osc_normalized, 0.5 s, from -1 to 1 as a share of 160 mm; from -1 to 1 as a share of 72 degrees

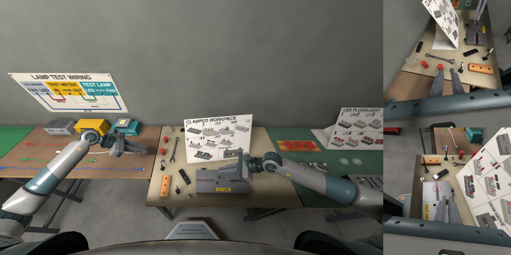R 424 -164 111, 18 66 -73, 96 -27 0, 8. L 529 272 164, 21 -67 -71, -95 -31 1, 21. Base. Head 0 48. Camera 133 0 793, 67 0 -75, 0 -100 0

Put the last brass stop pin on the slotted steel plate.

[-0.043, -0.109, -0.169, 0.000, 0.000, 0.000, 1.00, 0.000, 0.000, 0.000, 0.000, 0.000, 0.000, 0.67, 0.000, 0.000, 0.000, 0.000, 0.000]
